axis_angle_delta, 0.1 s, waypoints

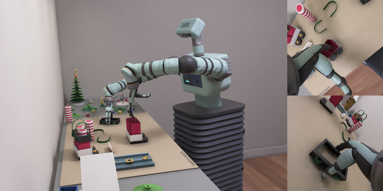R 574 -234 22, 0 0 -100, 56 83 0, 81, tips 13 -8 104, 18 86 105, 3 86 105. L 515 112 175, -71 18 -68, -66 16 73, 81, tips 12 31 89, 18 -110 89, 4 -111 91. Base. Camera 1180 1436 539, -44 -87 -20, -89 46 -3

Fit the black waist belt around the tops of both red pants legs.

right position: 0.0 0.0 0.0; rotation: -0.02 -0.92 -0.39 0.1; gripper: 6.9; thumb: 0.0 0.7 0.1; index: 0.0 -0.5 0.0; middle: 0.0 -0.6 0.0
left position: 0.0 0.0 0.0; rotation: -0.08 -0.99 -0.09 0.1; thumb: 0.0 0.0 0.0; index: 0.0 0.0 0.1; middle: 0.0 0.0 0.0
base: 0.0 -0.1 0.0
